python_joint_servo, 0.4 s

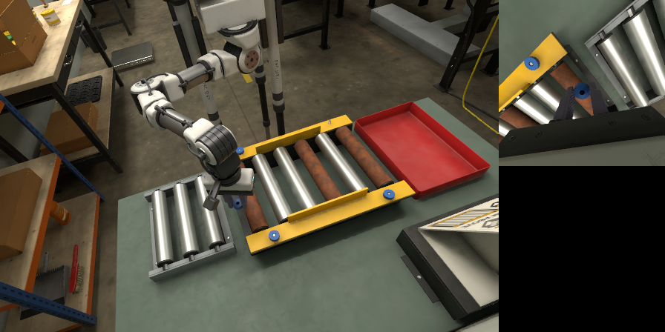R joints 68 96 -82 96 98 -98 -127, 735 -174 168, -1 1 -100, -41 -91 -1, 27. Torso joints 615. Base. Camera 1137 -170 768, -65 8 -76, 28 95 -15
arm.servo_j([1.181, 1.676, -1.424, 1.668, 1.705, -1.708, -2.215])
arm.gripper.move(0.027)
torso.move(0.615)
base.move(0.000, 0.000, 0.000)

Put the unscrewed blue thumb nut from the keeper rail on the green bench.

arm.servo_j([1.073, 1.689, -1.477, 1.227, 1.650, -1.700, -2.066])
arm.gripper.move(0.021)
